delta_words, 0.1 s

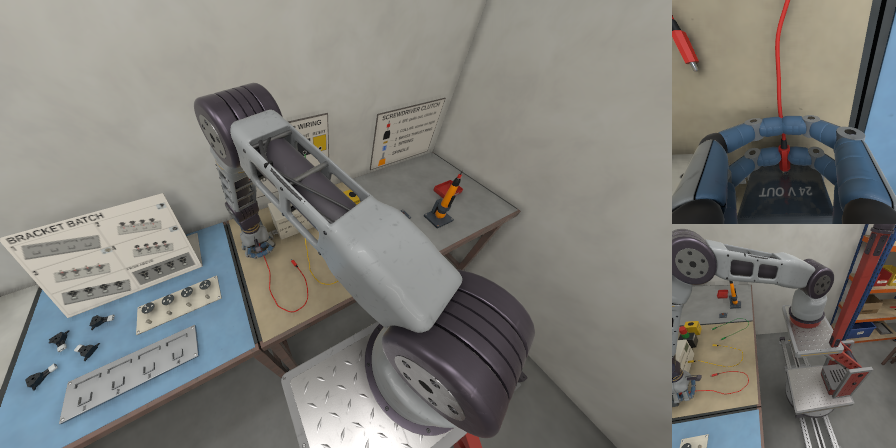R -294 743 501, -1 100 1, -89 0 -46, 0, tips 18 -6 129, 18 4 129, -18 11 129, -18 -11 129. Base. Head -27 49. Camera 772, 0 75 66, 100 0 0

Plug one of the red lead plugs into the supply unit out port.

R left 4 up 1 away 5 tipaway 0 open 1t501516487i500476479m500475482r500525482 B500500500
